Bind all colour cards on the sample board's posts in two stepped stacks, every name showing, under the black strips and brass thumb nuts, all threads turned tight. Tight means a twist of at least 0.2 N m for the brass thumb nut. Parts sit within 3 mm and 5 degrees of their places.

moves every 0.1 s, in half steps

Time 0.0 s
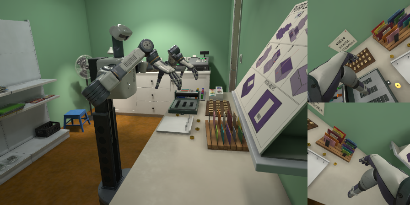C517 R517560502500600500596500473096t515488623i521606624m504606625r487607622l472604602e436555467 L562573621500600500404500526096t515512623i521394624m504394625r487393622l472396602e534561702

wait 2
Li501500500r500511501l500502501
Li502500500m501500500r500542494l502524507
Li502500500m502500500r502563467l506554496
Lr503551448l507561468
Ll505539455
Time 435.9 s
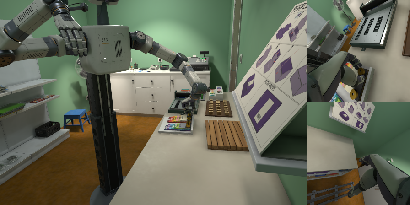C517 R431510442500600500564500423096t515488623i521606624m504606625r487607622l472604602e345506459 L558626583500600500563500422027t516474624i523431625m506435624r490457556l478458551e547541628

L500496500500390500500i501500500r500501504l500501504
L500498500500390500500m501498501r501503504l501502504
L500502500500390500500t500501501r500502504l501502503
L502506501498390499500l501501503
L502508501498390499500r500500502
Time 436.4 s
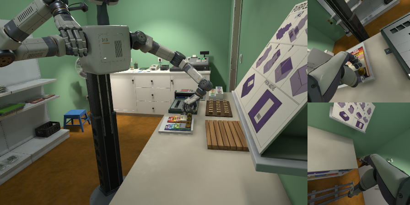C517 R431510442500600500564500423096t515488623i521606624m504606625r487607622l472604602e345506459 L559626583500600501600500509030t515476624i524431625m507431625r490461563l479462557e544538638

L502508501498398499500r500500502l500500501
L502504501500432500500l500500501
Ll500500501
Lr500499501
hold
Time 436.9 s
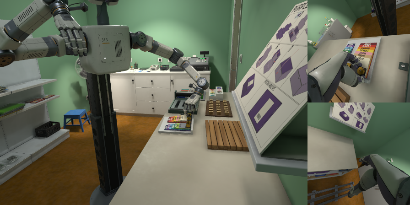C517 R431510442500600500564500423096t515488623i521606624m504606625r487607622l472604602e345506459 L559627583500600501584500555030t515476625i524431625m507431625r490460565l478461559e542534646

hold
Lt500494500i500505500m500505500
hold
Lt500494500i500505500m500506500
Lt500495500i500505500m500506500
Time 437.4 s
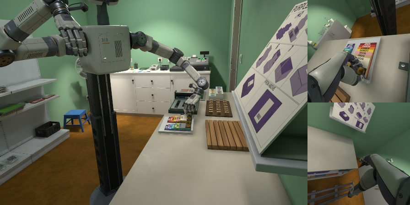C517 R431510442500600500564500423096t515488623i521606624m504606625r487607622l472604602e346506459 L559627583500600501584500555021t515471625i524435626m507435626r490460566l478461559e542534646

Lt500495498i499503499m499502499
Lt501485495i499507498m499506497r500500498l501499498
Lt502476491i498510496m499510495r500500497
Lt503476491i498512496m500511495l501499497
Lt503475491i498513496m500512495r500500497
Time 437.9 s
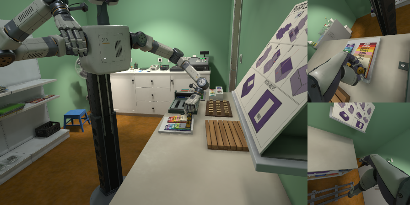C517 R431510442500600500564500423096t515488623i521606624m504606625r487607622l472604602e346506459 L559627583500600501584500554017t515469624i524436625m506437625r490460563l479460557e542534646

Lr500500497l500500498
L498500499498520499500r500500497l500500498
L497500501498558499500t503482494i498509497m499508497r500500497l500500498
L497500501500566500500t503483494m499507497l500499498
L500500500502540501500t501481494i499510497r500499497l500499498
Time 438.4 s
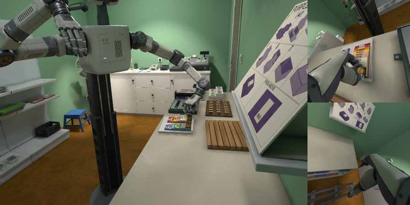C517 R431510442500600500564500423096t515488623i521606624m504606625r487607622l472604602e345506459 L559627583500600500596500528017t518469624i523436625m506439625r490460559l479460554e543537641

Lt499479493i499512496m500506497l500499498
L498498503t497477492i499514496m500507497l500499498
Lt497476491i498515495m500508497r500499499
hold
Lt497476491r499499499
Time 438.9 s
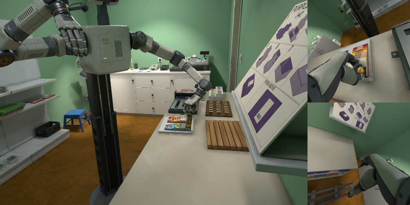C517 R432510442500600500564500423096t515488623i521606624m504606625r487607622l472604602e346506459 L559627583500600500597500523016t518469624i523436625m506440625r490458557l478458551e543538640

L498500503500506500500
L498500503500526500500
L498500503500544500500
L498500503502536501500t496477491m500506497r500499499
hold
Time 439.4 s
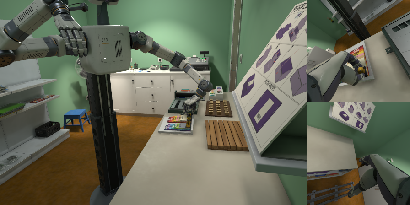C517 R431510441500600500564500423096t515488623i521606624m504606625r487607622l472604602e346506459 L559627583500600500600500501016t518469624i523435625m506441624r490458556l478458551e544540637

hold
L500500504500502500500
Lt495477491
hold
hold
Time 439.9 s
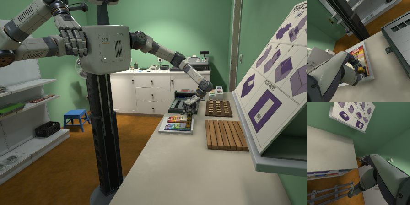C517 R431510441500600500564500423096t515488623i521606624m504606625r487607622l472604602e346506459 L559627583500600500600500501015t517468624i523435625m506441624r490457556l478458551e544540636

L498500506501538498500
L498500506501570498500t494477491m500505497
L500500504500558500500
L500498504500524500500
L500498504500506500500
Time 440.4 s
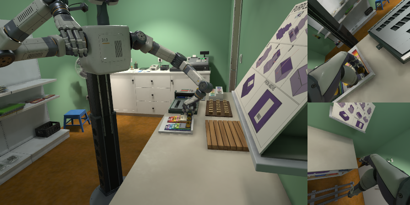C517 R431510441500600500564500423096t515488623i521606624m504606625r487607622l472604602e346506459 L559627583500600500595500469015t517468624i524435626m505441624r490457556l478458551e545541632

hold
hold
hold
L500498504500538500500
L500498504500570500500
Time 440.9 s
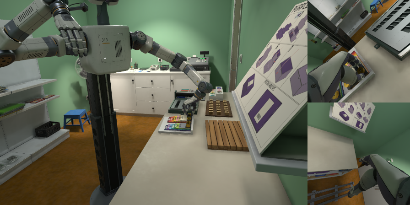C517 R431510441500600500564500423096t515488623i521606624m504606625r487607622l472604602e346506459 L559627583500600499589500454015t517468624i524435626m505441624r490457556l478458551e546542631

L500498504503558499500
L500498504503526499500t493477491i498516495m501505498
hold
Lt502480493i497518494m501505498
Lt504482494m501504499
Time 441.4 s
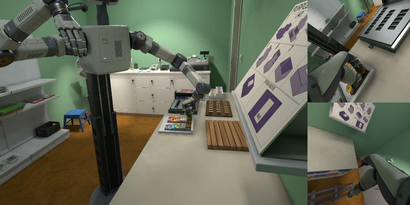C517 R431510441500600500564500423096t515488623i521606624m504606625r487607622l472604602e346506459 L558627582500600500579500439011t508465623i524436626m506442624r490457556l478458551e546542628

Lt505483495i497517495m501503499
Lt505484495i498514496m501502499
L505500508500520500500t505486496i498512496m501500500
L505500508500556500500t504489497i498511496m500499500
L506500509501564498500t504491498i498511497m500498501
L506498509501538498500i499511497m501497501
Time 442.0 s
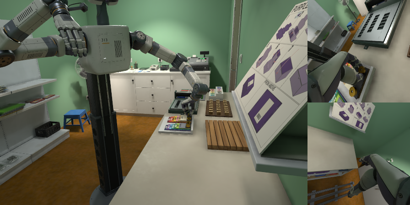C517 R431510441500600500564500423096t515488623i521606624m504606625r487607622l472604602e345506459 L558627582500600500559500419013t513467624i523434626m506444624r490457556l478458551e547542626

Lm501496501
Lt500491497
Li499511497
Lt500491497
Lt501489497i498513496
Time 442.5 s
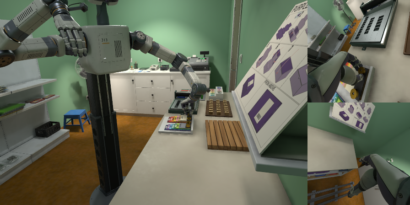C517 R431510441500600500564500423096t515488623i521606624m504606625r487607622l472604602e346506459 L558627583500600500555500416016t512469624i524436626m506439625r490457556l478458551e547542627

L507502504500506500500t503484496i498513496m500504499
L505502503500526500500t504482495
L505500503499544497500t505482495i498513496
L505500503499536497500t505483495i498512496
Lt503484495m500501499
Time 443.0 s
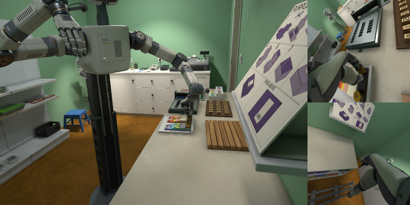C517 R431510441500600500564500423096t515488623i521606624m504606625r487607622l472604602e346506459 L557627583500600500536500407016t514469625i523435626m506441625r490457556l478458551e547542626

L510502504500504500500t502485496i499512497
hold
Li499512496
Li499513496
hold
L507502504501514498500
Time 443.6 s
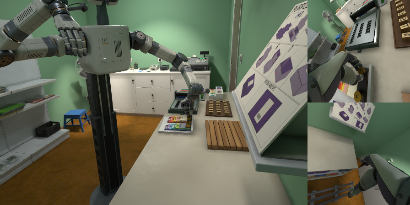C517 R431510441500600500564500423096t515488623i521606624m504606625r487607622l472604602e346506459 L558627583500600500534500406017t514469625i524435626m506440625r490457556l478458551e547542626

L507502504499538497500
L507502504498544499500t503485496i498513496m500500501
L508500503500526500500
hold
Lt501487496i498511496m501498500
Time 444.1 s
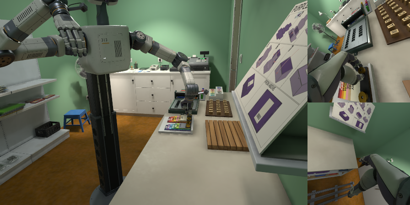C517 R431510442500600500564500423096t515488623i521606624m504606625r487607622l472604602e346506459 L557627583499600500512500401016t515469625i524435626m506441625r490457556l478458551e548541627

Lt501489497i499510497
Li499509497
Lt502488496i499512496
Lt501490497i499509497m500499500
Lt500497499i499503499m500500501
L508500503t500501500i500499500m500499500
Lt500503500i500496500m500496500
Lt500505500i500495500m500494500
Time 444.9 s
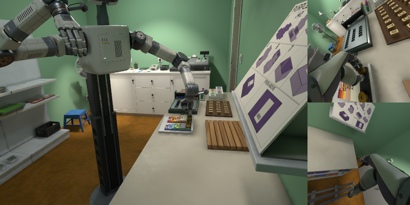C517 R431510442500600500564500423096t515488623i521606624m504606625r487607622l472604602e346506459 L558627583500600500512500401021t514472625i524433626m505438625r490457556l478458551e548541627

Lt500507500i499494500m501489501r500502504l500502504
Li500498500m501491500r500501503l500501503
Lt501502500m501496500r500502507l501502506
Lt501499500i500502500r500501504l501500503
Ll500500503
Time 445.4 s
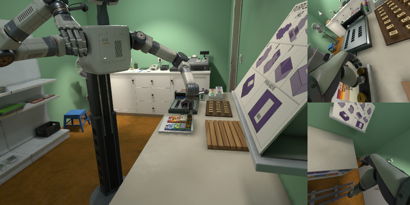C517 R431510442500600500564500423096t515488623i521606624m504606625r487607622l472604602e346506459 L558627583500600500512500401031t515476625i524430626m507430625r490460562l479460557e548541627

L500500500500492500500t500499500r500500502l500500502
L500498500500452500500r500500502
L500496500500410500500r500500502
L500494500500386500500r500500502l501500501
L501494498500380500500
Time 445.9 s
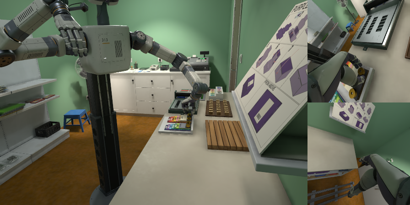C517 R431510442500600500564500423096t515488623i521606624m504606625r487607622l472604602e346506459 L558626583500600500569500428031t515476625i524431626m507430625r490460565l479460559e547542627

L502498501500380500500
L502502501498380499500
L500506500498380499500
L502506501500388500500
L502504501500428500500
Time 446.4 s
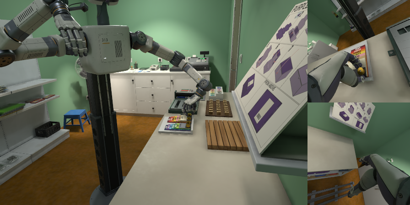C517 R431510442500600500564500423096t515488623i521606624m504606625r487607622l472604602e345506459 L559627583500600501598500520031t515476625i524431626m507430625r490460566l479460559e544539639

L502502501498472499500
hold
hold
L498500499500500500500
hold
